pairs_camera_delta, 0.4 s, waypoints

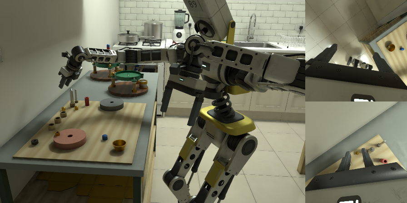R -459 -87 1335, -52 67 53, 43 -32 84, 34. L 74 40 775, -26 95 17, -61 -30 73, 110. Base. Camera 575, 2 -93 -37

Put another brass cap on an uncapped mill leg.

R: position x=-4 y=+88 z=+26 rotation rx=+0.2 ry=+0.6 rz=+1.0 | L: position x=+0 y=+0 z=+0 | base forward=+0 left=+0 turn_left=+0.0
